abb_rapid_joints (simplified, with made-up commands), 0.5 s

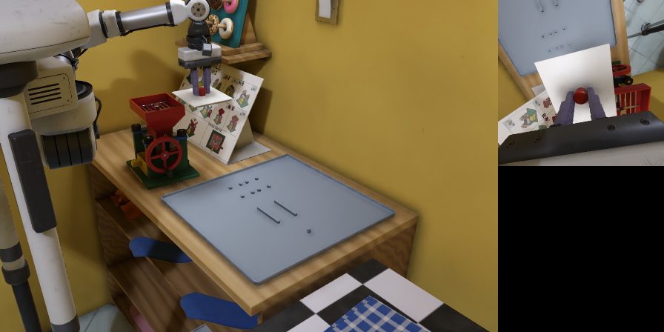R joints -72 109 76 102 68 99 66, 690 139 283, 1 1 -100, -98 18 -1, 24. Torso joints 627. Base. Camera -77 -887 693, 61 65 -46, 73 -68 1
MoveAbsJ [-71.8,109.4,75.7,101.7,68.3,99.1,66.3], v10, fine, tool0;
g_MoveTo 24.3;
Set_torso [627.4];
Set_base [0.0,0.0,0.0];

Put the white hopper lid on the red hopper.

MoveAbsJ [-87.7,107.9,73.3,103.4,68.8,101.1,80.9], v300, fine, tool0;
g_MoveTo 0.0;
